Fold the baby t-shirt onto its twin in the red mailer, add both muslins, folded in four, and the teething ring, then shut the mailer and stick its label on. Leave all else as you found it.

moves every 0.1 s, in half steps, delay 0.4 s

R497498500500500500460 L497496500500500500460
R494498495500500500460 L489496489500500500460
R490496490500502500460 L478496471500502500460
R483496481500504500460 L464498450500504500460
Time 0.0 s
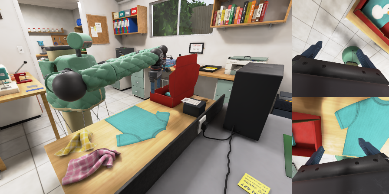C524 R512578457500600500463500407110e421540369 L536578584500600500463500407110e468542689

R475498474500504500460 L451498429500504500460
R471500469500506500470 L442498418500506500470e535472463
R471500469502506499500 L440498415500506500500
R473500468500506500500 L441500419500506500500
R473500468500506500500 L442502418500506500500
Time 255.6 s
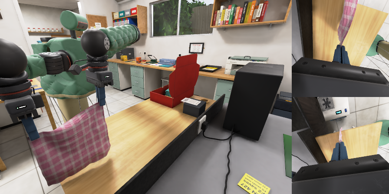C524 R417564324500600500427500569002e294530345 L454558362496600495427500569002e472491492

hold
hold
hold
hold
hold
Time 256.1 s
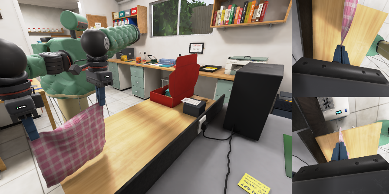C524 R417564324500600500428500569002e294530345 L453558362496600495428500569002e472491492

hold
hold
hold
hold
hold
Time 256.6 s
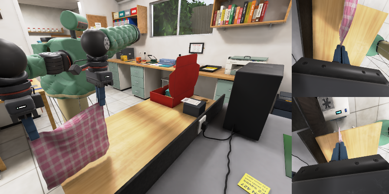C524 R417564324500600500428500569002e294530345 L453558362496600495427500569002e472491492

hold
hold
hold
hold
hold
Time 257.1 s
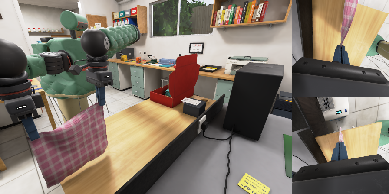C524 R417564324500600500428500569002e294530345 L453558362496600495428500569002e472491492

hold
hold
hold
hold
hold
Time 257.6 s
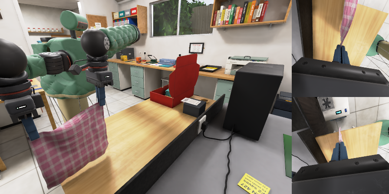C524 R417564324500600500428500569002e294530345 L453558362496600495427500569002e472491492

hold
hold
hold
hold
hold
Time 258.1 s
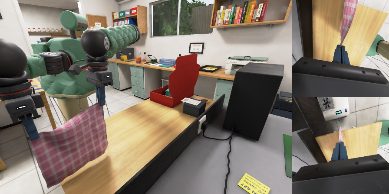C524 R417564324500600500428500569002e294530345 L453558362496600495428500569002e472491492

hold
R495500506 L495500506e487512483
R492504509 L490504510e490512487
R485508514 L484508515498500501500e498514491
R482510519 L482512519e502514496
R477512523 L480514523
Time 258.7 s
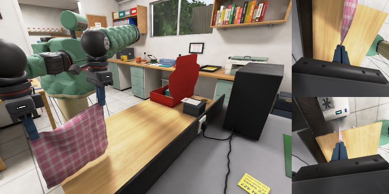C524 R417564324500600500428500569002e294530345 L453558362496600495427500569002e472491492

R475512524 L477512525498498501500
R472508526 L472508529
R470508530502498499500e476502508 L469508531
R467508533e473504511 L467506533e502504499
R467508533500500500500 L466506534e502502499
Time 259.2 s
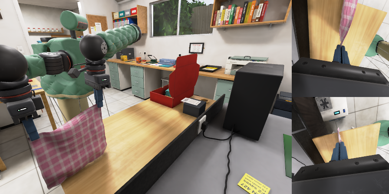C524 R412567327500600500428500569002e290529347 L449561366495600494428500569002e474489494

R467508533 L466508534e502502499
R467512533 L464514535e502506499
R469514531 L466516534e502508499
R469516531 L466518534e503512498
R469520529 L467522533e502512496
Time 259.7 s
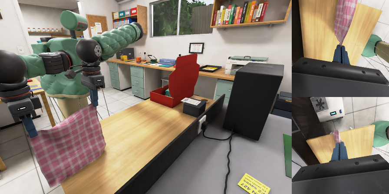C524 R405571335500600500427500569002e281529350 L441564374495600494427501568002e477487499

R471522527 L469524531e501510494
R472526529 L470528530e500512493
R473530528 L472532529e500516490
R475532524 L475534527e500520490
R479534521 L477536523e499520488
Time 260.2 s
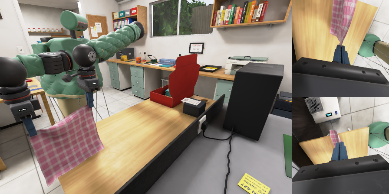C524 R397576342500600500427500569002e272528355 L432570382495600494427500568002e479485502

R480536520 L479538521e499524486
R482536519 L480538520e499524486
R484536515 L485538517501500502500e498528484
R487534513501500502500 L490534510
R491532512502500503500 L493530508502500503500
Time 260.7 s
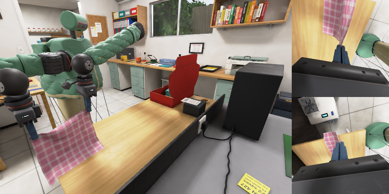C524 R390585348500600500427500569002e265527359 L426579388495600494427500568002e480486502

R494530509504500505500 L496530505504500505500
R496520505505500504500 L498524504504500505500
R497512502 L500514503502500503500
R497504502501500502500 L500504503501500502500
R498498504
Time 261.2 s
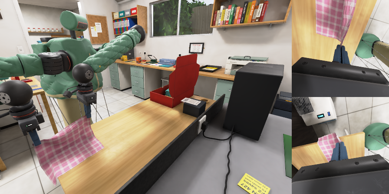C524 R387595351498600501427498569002e263526361 L423589391493600495427498568002e481491501

hold
hold
R502500499502500503500 L503500498502500503500
R506502495508500507500 L508504491502500506500
R511506489511500511500 L515510486503500510500e503540488
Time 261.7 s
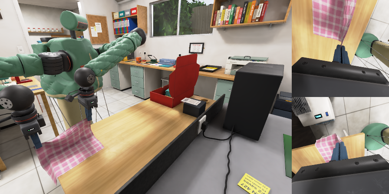C524 R387598352496600503427495569002e264526360 L423593391491600497427495569002e482495500

R513508487513500513500 L521512481503498513500
R515510486512500516500 L521514481502498516500
R515510486512500516500 L520514480502498516500
R513510485514498515500 L520516480503498513500
R512510486513498513500 L518518481504500512500
